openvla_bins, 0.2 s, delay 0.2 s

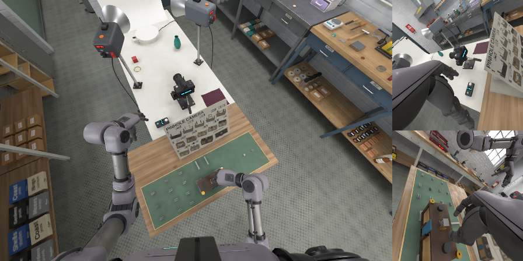R 123 271 719, -17 29 94, -98 -19 -11, 22, tips 15 21 124, 23 71 125, 5 43 74, -11 40 66, -27 38 59. L -286 -9 669, 0 36 93, -29 89 -34, 96, tips 15 12 123, 26 -105 124, 5 -106 125, -16 -106 122, -40 -102 103. Base. Head -3 69. Camera 939, 0 -36 -93

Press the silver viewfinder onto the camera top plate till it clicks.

128 129 132 128 128 128 58 128 128 128 128 128 128 128 128 128 128 128 128 128 128 128 128 128 128 128 128 128 255 128 128 128 128 128 128 128 128 128 128 128 128 128 128 128 128 128 128 128 128
